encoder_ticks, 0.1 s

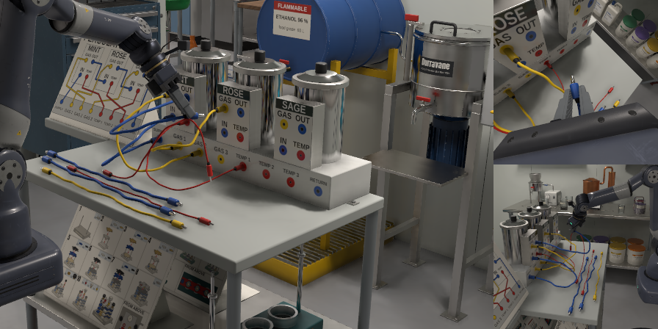R joints -8 23 84 -38 62 48, 556 -53 203, 32 -51 -80, -47 -82 33, 15. Torso joints 489. Base. Camera -716 -1407 703, 70 64 -32, 68 -73 2
1958,2313,3003,1613,2752,2591,15,489,0,0,2048

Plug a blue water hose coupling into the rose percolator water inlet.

1932,2316,2997,1596,2730,2526,0,489,0,0,2048
